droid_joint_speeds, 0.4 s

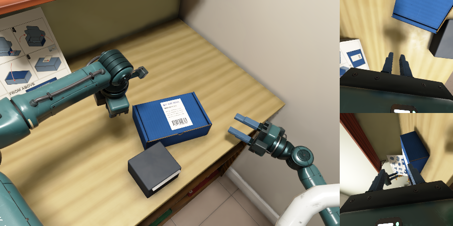R joints 30 27 -34 84 115 -38 16, 570 -51 121, 45 89 -5, -6 -3 -100, 60. L joints 100 56 -100 95 83 -86 -18, 517 332 165, 16 14 -98, -82 -53 -21, 19. Torso joints 376. Base. Camera 101 190 758, 59 -4 -80, 11 -99 13

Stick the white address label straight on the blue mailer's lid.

[0.00, 0.00, 0.00, 0.00, 0.00, 0.00, 0.00, 0.45, -0.03, 0.71, -0.03, 0.41, -0.57, 0.11, -0.03, 0.88, 0.000, 0.000, 0.000, 0.000]
